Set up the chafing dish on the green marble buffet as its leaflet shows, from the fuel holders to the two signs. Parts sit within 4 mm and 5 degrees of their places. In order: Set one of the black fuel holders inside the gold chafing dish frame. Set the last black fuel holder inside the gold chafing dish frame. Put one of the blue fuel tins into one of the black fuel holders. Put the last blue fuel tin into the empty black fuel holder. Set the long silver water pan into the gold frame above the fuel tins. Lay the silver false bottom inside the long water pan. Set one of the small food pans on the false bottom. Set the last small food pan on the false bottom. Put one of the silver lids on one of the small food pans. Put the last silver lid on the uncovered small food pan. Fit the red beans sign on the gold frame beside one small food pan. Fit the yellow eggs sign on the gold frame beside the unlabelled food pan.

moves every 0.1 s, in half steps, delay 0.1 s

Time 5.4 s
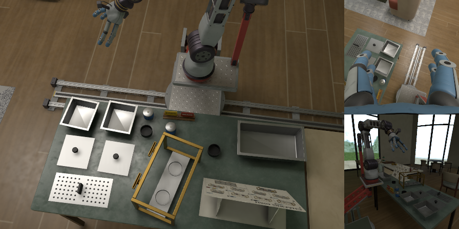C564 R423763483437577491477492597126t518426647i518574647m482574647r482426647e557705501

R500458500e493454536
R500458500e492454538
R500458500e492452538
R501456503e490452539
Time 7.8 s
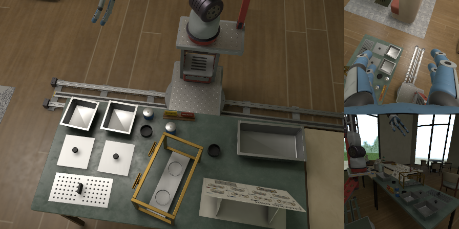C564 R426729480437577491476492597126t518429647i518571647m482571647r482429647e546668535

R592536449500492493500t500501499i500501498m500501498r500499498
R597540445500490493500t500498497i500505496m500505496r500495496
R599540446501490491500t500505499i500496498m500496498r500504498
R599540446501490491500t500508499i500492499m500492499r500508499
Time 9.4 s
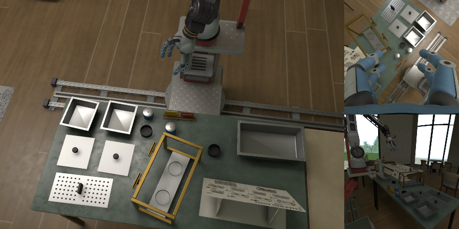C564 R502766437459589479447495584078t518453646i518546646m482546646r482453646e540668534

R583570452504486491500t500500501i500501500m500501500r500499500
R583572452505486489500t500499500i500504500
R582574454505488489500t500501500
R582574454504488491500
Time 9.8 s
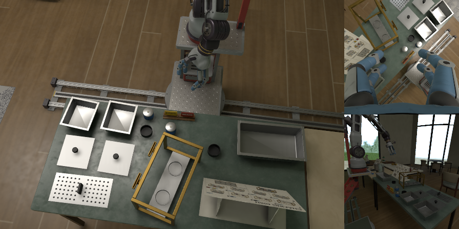C564 R519780428467592478439496579075t518453647i518545647m482545647r482455646e539668519

R582574454503488492500
R580574453503488492500
R578576452504488491500
R573570455503488492500
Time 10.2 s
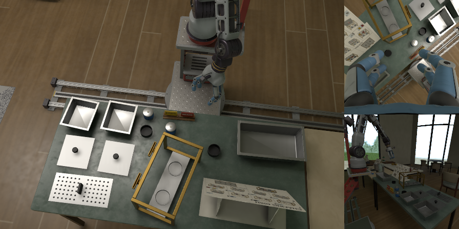C564 R535796418473594479432497574076t518454647i518546646m482545646r482454646e543672500

R549546473
R521518490501496498500
hold
hold
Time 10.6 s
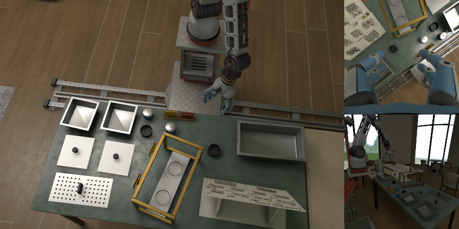C564 R546805412477595479428498570076t518454647i518546646m482545646r482454646e548677489

hold
R528530483502496497500
R558564467503492495500
R571592466507490490500
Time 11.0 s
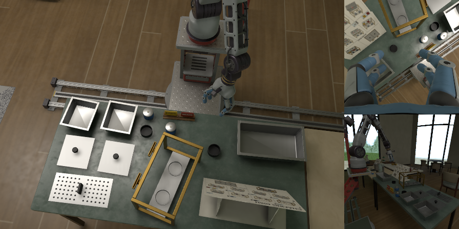C564 R547807411478595479428499569076t518454647i518546646m482545646r482454646e548677487

R566596481509490487500
R560600492511490481500
R559600499510490475500
R554588495503490471500
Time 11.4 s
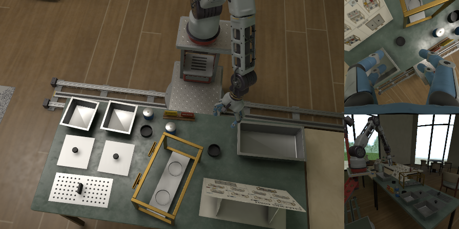C564 R562826406488598484423501564076t518454647i518546646m482545646r482454646e555688470

R551576486497490472500
R537558474488494478500
R523546465484496484500
R509534465483498493500
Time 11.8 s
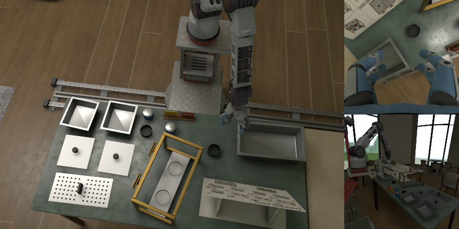C564 R572842404507598484420515559076t518454647i518546646m482545646r482454646e557698459

R498528467486498500500
R495524472486500503500
R487526472488502504500
R480532477489502509500
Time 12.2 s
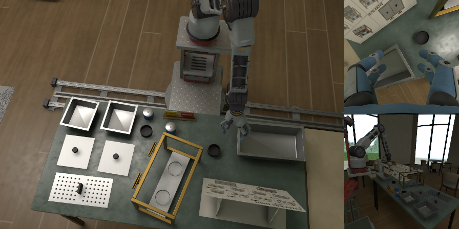C564 R573849397509596473420523556076t518454647i518546646m482545646r482454646e558703453

R467536480490502515500
R461546490497504519500
R456552501503506521500
R452568514510508521500
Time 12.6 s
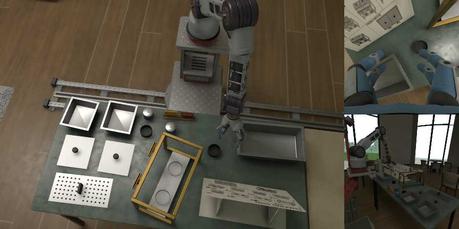C564 R567856393502594467419521555076t518454647i518546646m482545646r482454646e558709449

R457582529515506520500
R469586535519506515500
R482584531518504510500
R491570520512502503500
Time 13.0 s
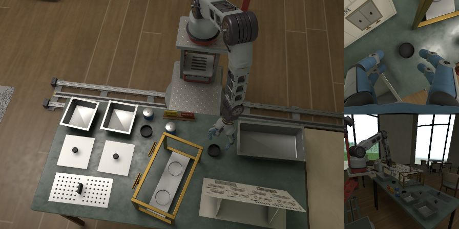C564 R558871398488596476420505560076t518454647i518546646m482545646r482454646e560720441

R495552511
R497532505503500499500
R499516502
hold
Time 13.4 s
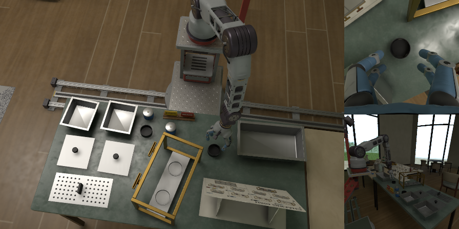C564 R557883401486597482421500561076t518454647i518546646m482545646r482454646e561730436

hold
hold
hold
R493514486
R487530472
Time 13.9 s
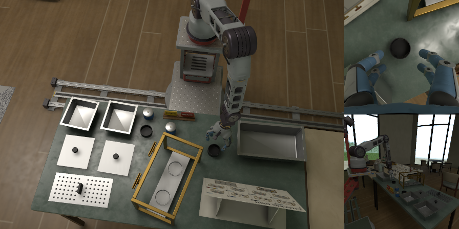C564 R557883401486597482421500561076t518454647i518546646m482545646r482454646e561730436

R486552471500502500500
R492558480
R495556489
R497542493
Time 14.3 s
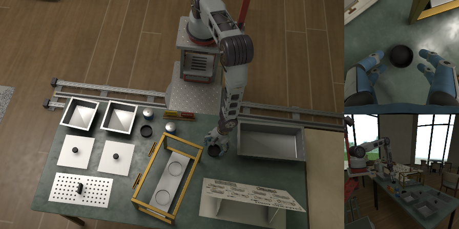C564 R555892396486597483421500562076t518454647i518546646m482545646r482454646e559739432

R499524497
hold
hold
Rt500502500i500498500m500498500r500502500
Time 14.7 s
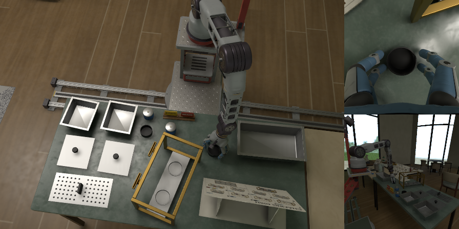C564 R554898396486597482421500562076t518454647i518546646m482545646r482454646e559745430

Rt500505500i500495500m500495500r500505500
hold
Rt500505500i500495500m500495500r500505500
Rt500505500i500495500m500495500r500505500
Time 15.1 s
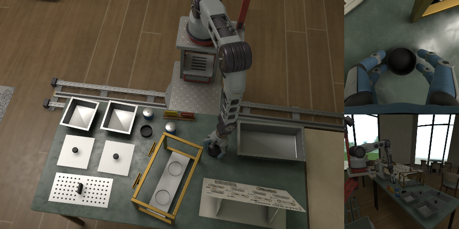C564 R554898396486597482421500562067t518458647i518542646m482541646r482458646e559745430

Rt500505500i500495500m500495500r500505500
Rt500505500i500495500m500495500r500505500
Rt500505500i500495500m500495500r500505500
Rt500505500i500495500m500495500r500505500
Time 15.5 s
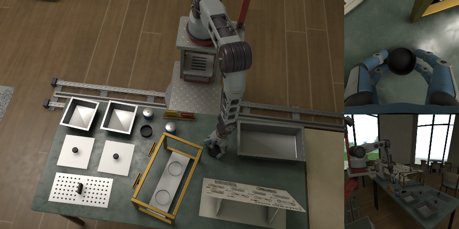C564 R554898396486597482421500562056t518464647i518536647m482536647r482464647e559745430

Rt500501500i500499500m500499500r500501500
Rt500504499i500494499m500494499r500505499
Rt500508498i500489498m500488498r500511498
Rt500510498i500485497m500485497r500514497
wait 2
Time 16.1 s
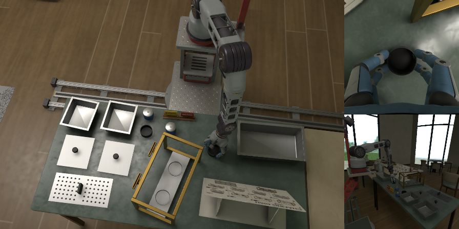C564 R554898396486597482421500562052t519466647i518534646m482535646r482466646e559745430

R500478500i500487498r500513498
R499454497
R501424491496500499500
R503410485491498499500
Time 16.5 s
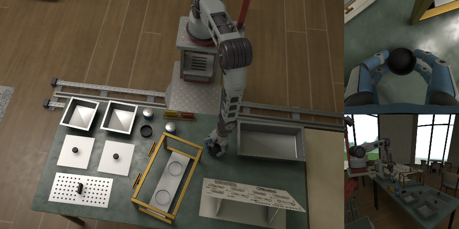C564 R554892395486597482421500562052t519466647i518534646m482535646r482466646e559741431

R510404475486494496500
R517412468484490494500
R523430472487488491500
R527446482489488488500
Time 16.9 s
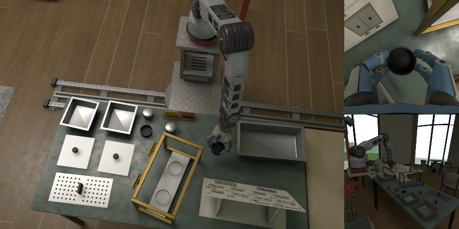C564 R557873390490596472419508557052t519466647i518534646m482535646r482466646e557726437

R529460493496488485500
R531464501500490486500
R527466511506490487500
R520470521509490490500
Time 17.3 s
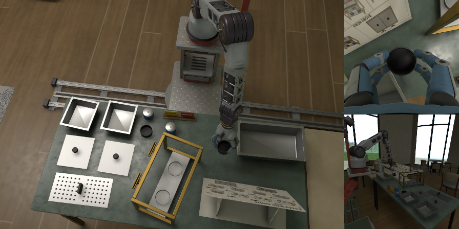C564 R563865388501595470416517551052t519466647i518534646m482535646r482466646e556718441

R509472523510492492500
R500476522511494498500
R491478520512494503500e494480513
R482478517513494509500
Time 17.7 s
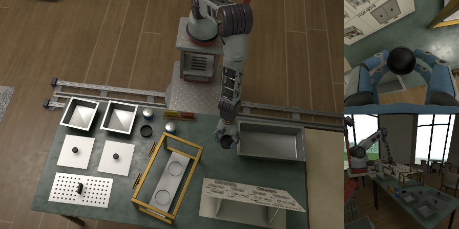C564 R565860393508597476414519547052t519466647i518534646m482535646r482466646e554712445

R467460524512494515500
R443460495508492520500
R429436491502488523500
R426416484495484521500
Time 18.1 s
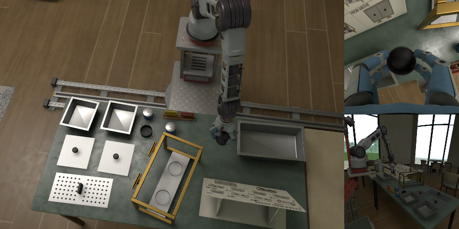C564 R557852396499598482410507544052t519466647i518534646m482535646r482466646e552707448

R426422467494480516500
R424426466496476509500
R422440465498474506500
R420458461501474503500
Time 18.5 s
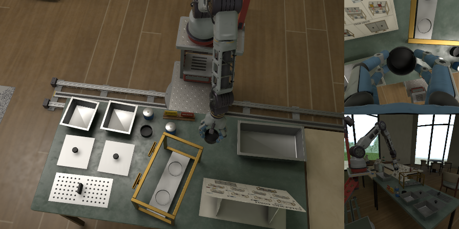C564 R542837390493597478405500530052t519466647i518534646m482535646r482466646e545698456

R417474459500472500500
R411494457500470500500
R408516455499470502500
R409540456499468502500
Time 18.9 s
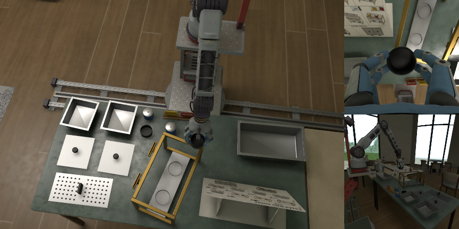C564 R525833382498597477401500511052t519466647i518534646m482535646r482466646e534698456

R414560459499468502500
R425578464500468500500
R442592471500470500500
R457602478499472502500
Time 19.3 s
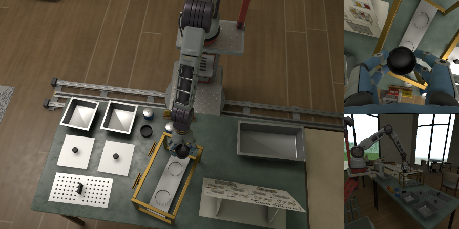C564 R509846374503597478401500489052t519466647i518534646m482535646r482466646e522709448

R468608486499472502500
R478612490499474502500
R486612493499478502500
R495604497499482502500
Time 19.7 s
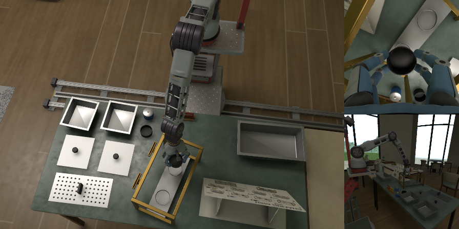C564 R503868371507597478404500470052t519466647i518534646m482535646r482466646e514727438

R497588498500488500500
R498570499
R500550500498498499500
R502530501
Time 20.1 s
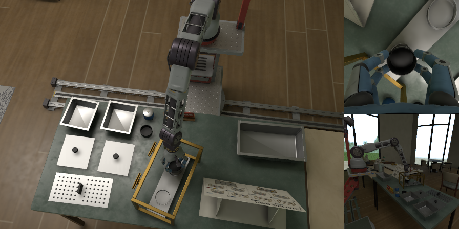C564 R502885371508597479407500464052t519466647i518534646m482535646r482466646e511743432

R500512500
hold
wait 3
R500502500
R499506497502500501500
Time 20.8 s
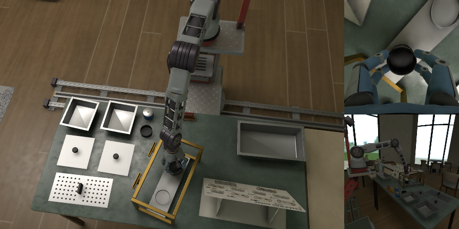C564 R502888371509597478407500463052t519466647i518534646m482535646r482466646e511746432

R499510497
R501512498502500501500
R502510501
R500510500
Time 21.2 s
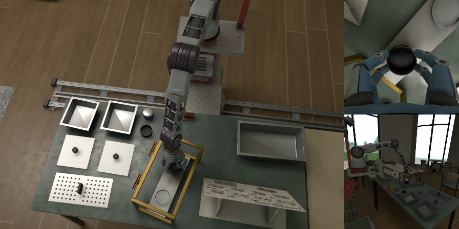C564 R502890370508598479407500463052t519466647i518534646m482535646r482466646e511748431

R500510500
R500512500
R500510500
R500510500
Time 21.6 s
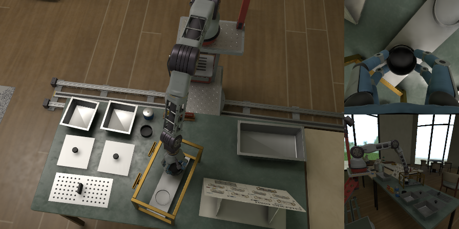C564 R502892370508598479407500463052t519466647i518534646m482535646r482466646e511749430

R500500500
hold
hold
hold
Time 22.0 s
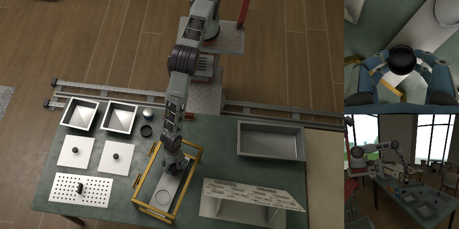C564 R502892370508598480407500463052t519466646i518534646m482535646r482466646e511750430

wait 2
Rt500508498i501488498m501488498r501512498
Rt500504499i500495499m500494499r500505499
Rt500499500i500500501m500501500r500500501
Ri500501500r500499500
Rt500499500m500501500
Ri500501500r500499500
Rt500498500i500502500m500502500r500498500
Rt500494500i500506500m500506500r500494500
Rt500494500i500506500m500507500r500494500
Rm500504500
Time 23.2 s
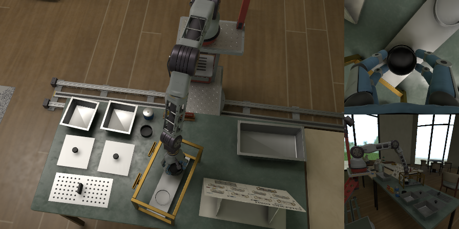C564 R502892370508598479407500463062t519460647i518539647m482540646r482461647e511750430

hold
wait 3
R500480500
R500456500t500498500i500502500m500502500r500499500
R500426500t500496500i500504500m500504500r500496500
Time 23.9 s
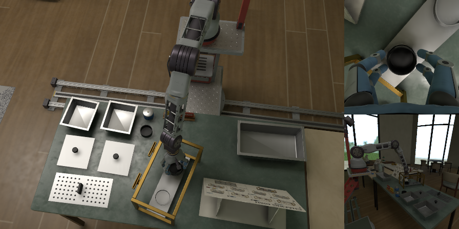C564 R502891370508598480407500463068t519458646i518542647m482542646r482458647e511749431

R500410500
R500396500
R502392501500504500500r500499500
R502388501500508500500
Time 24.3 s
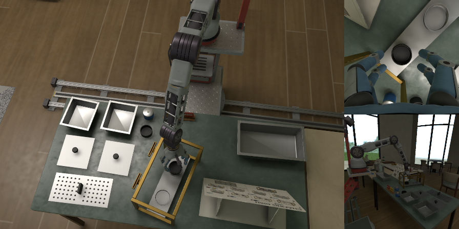C564 R502874370508598479407499463075t519454646i518545647m482546646r482454647e512735435

R502388504501512498500
R499390509501514498500
R497394519500516500500
R489404541502518501500
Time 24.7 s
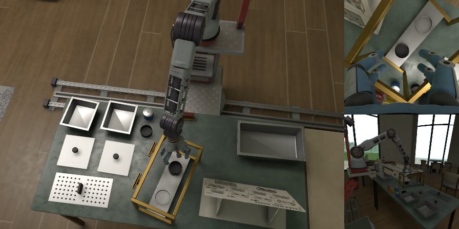C564 R503851371506597479404500470075t519454646i518546647m482546646r482454647e515718443

R480424561502520501500
R468462580504520505500
R460498591504518508500
R457528592505518511500
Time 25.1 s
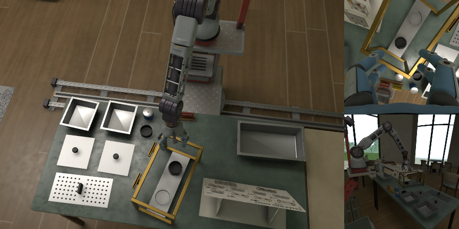C564 R499836382502598478401498484075t519454646i518546647m482546646r482454647e516703455

R457546589502518511500
R458564580501518510500
R463574574499518509500
R475584565495514504500
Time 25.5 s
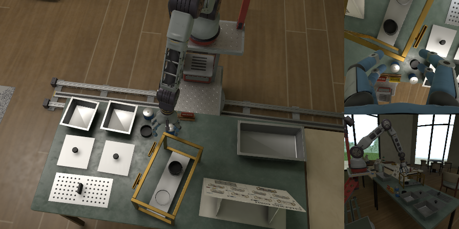C564 R490844400492598480400491496075t519454646i518546647m482546646r482454647e512701458

R491590559494508498500
R500586553496502492500
R509576547498498489500
R511566544501498488500
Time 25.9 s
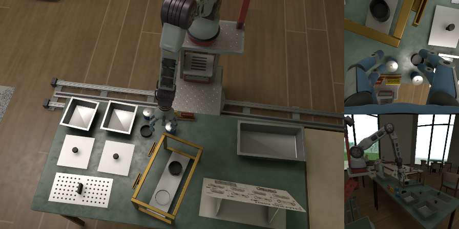C564 R487862413492597478400492503075t519454646i518546647m482546646r482454647e504710453

R509562540501498491500
R504550534502498494500
R501538527
R499522516
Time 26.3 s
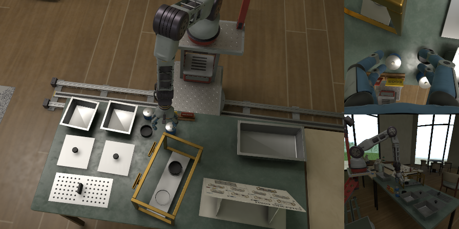C564 R489874421498598478400499501075t519454646i518546647m482546646r482454647e498719449

R500510507
hold
hold
hold
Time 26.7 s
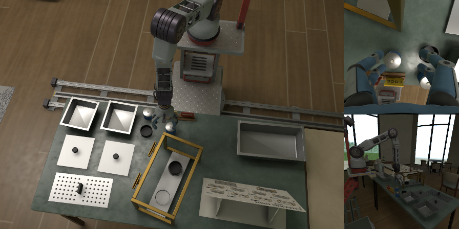C564 R489877423499598478400499501075t519454646i518546647m482546646r482454647e496722448

B500495500
B500483500
R498500499498500499500 B500467499
B500456499
B500455499
